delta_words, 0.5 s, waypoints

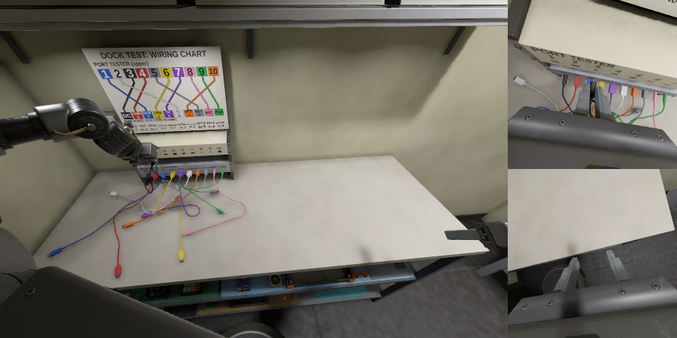R 504 410 207, -2 90 43, 100 -1 6, 50. L -399 459 541, -4 84 54, 100 0 7, 11. Base. Camera 654, 0 69 73, 100 0 0

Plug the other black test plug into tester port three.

R right 0 L left 2 away 21 tipaway 1 cw 1 close 11 B500500500
